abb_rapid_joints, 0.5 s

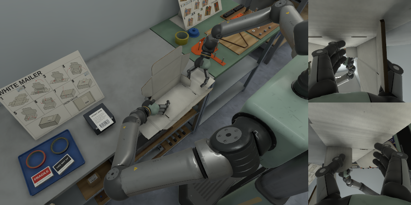R joints 91 45 -121 90 -40 40 -61, 487 -152 43, -26 62 -74, -92 -39 0, 70, tips 0 -46 145, 23 44 147, 0 43 147, -23 42 147. L joints 52 59 -83 103 -20 14 -47, 525 101 41, 27 -82 -50, 96 24 12, 70, tips 0 45 145, 23 -42 147, 0 -43 147, -23 -43 146. Torso joints 745. Base. Camera 59 516 961, 43 -35 -83, -65 -76 -2
T_ROB_R: MoveAbsJ [91.2,45.0,-121.3,90.1,-40.2,39.6,-60.9], vmax, fine, tool0;
T_ROB_R: g_MoveTo 70.4;
T_ROB_R: Set_thumb [0.0,-45.6,144.7];
T_ROB_R: Set_index [23.0,43.7,147.0];
T_ROB_R: Set_middle [0.0,42.5,146.7];
T_ROB_R: Set_ring [-23.0,42.4,146.5];
T_ROB_L: MoveAbsJ [52.0,58.8,-83.4,102.8,-19.5,14.0,-47.0], vmax, fine, tool0;
T_ROB_L: g_MoveTo 70.2;
T_ROB_L: Set_thumb [0.0,44.6,145.0];
T_ROB_L: Set_index [23.0,-42.5,146.7];
T_ROB_L: Set_middle [0.0,-43.2,146.7];
T_ROB_L: Set_ring [-23.0,-42.7,146.5];
Set_torso [745.0];
Set_base [0.0,0.0,0.0];

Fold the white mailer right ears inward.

T_ROB_R: MoveAbsJ [82.6,49.3,-110.7,102.5,-31.0,19.2,-38.4], vmax, fine, tool0;
T_ROB_R: g_MoveTo 68.9;
T_ROB_R: Set_thumb [0.0,-44.2,145.1];
T_ROB_R: Set_index [23.0,43.6,147.0];
T_ROB_R: Set_middle [0.0,42.5,146.8];
T_ROB_R: Set_ring [-23.0,42.2,146.4];
T_ROB_L: MoveAbsJ [50.5,58.4,-84.2,102.1,-17.4,12.4,-49.7], vmax, fine, tool0;
T_ROB_L: g_MoveTo 68.7;
T_ROB_L: Set_thumb [0.0,43.2,144.6];
T_ROB_L: Set_index [23.0,-38.1,148.3];
T_ROB_L: Set_middle [0.0,-43.3,146.4];
T_ROB_L: Set_ring [-23.0,-42.6,146.5];
Set_torso [743.9];
Set_base [-0.1,0.0,0.0];
